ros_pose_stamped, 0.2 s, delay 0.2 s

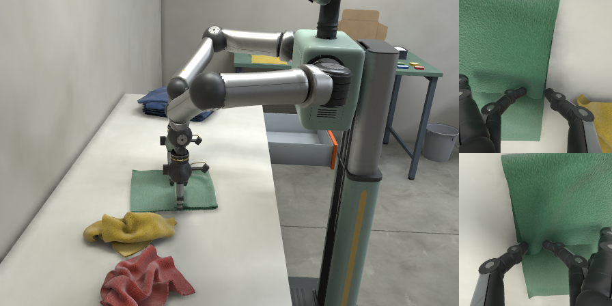R 539 -96 827, 0 0 -100, -17 99 0, 22, tips 0 -20 145, 23 100 131, 0 19 146, -23 98 134. L 498 144 828, 0 1 -100, -15 99 0, 29, tips 0 24 145, 23 -102 129, 0 -22 147, -23 -102 129. Base. Camera 339 1507 1625, 0 -91 -41, -100 -2 5
right_pose: {position: {x: 0.5394, y: -0.0964, z: 0.8269}, orientation: {x: 0.085, y: -0.996, z: 0.002, w: 0.002}}
right_gripper: {position: 0.0219}
right_thumb: {thumb_x: 0.0000, thumb_y: -0.0204, thumb_z: 0.1445}
right_index: {index_x: 0.0230, index_y: 0.1002, index_z: 0.1312}
right_middle: {middle_x: 0.0000, middle_y: 0.0192, middle_z: 0.1460}
right_ring: {ring_x: -0.0230, ring_y: 0.0975, ring_z: 0.1336}
left_pose: {position: {x: 0.4978, y: 0.1435, z: 0.8279}, orientation: {x: -0.075, y: 0.997, z: 0.003, w: 0.002}}
left_gripper: {position: 0.0287}
left_thumb: {thumb_x: 0.0000, thumb_y: 0.0240, thumb_z: 0.1449}
left_index: {index_x: 0.0230, index_y: -0.1024, index_z: 0.1293}
left_middle: {middle_x: 0.0000, middle_y: -0.0224, middle_z: 0.1465}
left_ring: {ring_x: -0.0230, ring_y: -0.1023, ring_z: 0.1294}
base: {forward: 0.0000, left: 0.0000, turn_left: 0.000}

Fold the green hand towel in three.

right_pose: {position: {x: 0.5414, y: -0.0969, z: 0.8486}, orientation: {x: 0.085, y: -0.996, z: 0.002, w: 0.002}}
right_gripper: {position: 0.0382}
right_thumb: {thumb_x: 0.0000, thumb_y: -0.0283, thumb_z: 0.1450}
right_index: {index_x: 0.0230, index_y: 0.1024, index_z: 0.1290}
right_middle: {middle_x: 0.0000, middle_y: 0.0267, middle_z: 0.1465}
right_ring: {ring_x: -0.0230, ring_y: 0.1019, ring_z: 0.1292}
left_pose: {position: {x: 0.4998, y: 0.1440, z: 0.8511}, orientation: {x: -0.075, y: 0.997, z: 0.002, w: 0.002}}
left_gripper: {position: 0.0383}
left_thumb: {thumb_x: 0.0000, thumb_y: 0.0284, thumb_z: 0.1449}
left_index: {index_x: 0.0230, index_y: -0.1019, index_z: 0.1293}
left_middle: {middle_x: 0.0000, middle_y: -0.0269, middle_z: 0.1465}
left_ring: {ring_x: -0.0230, ring_y: -0.1023, ring_z: 0.1293}
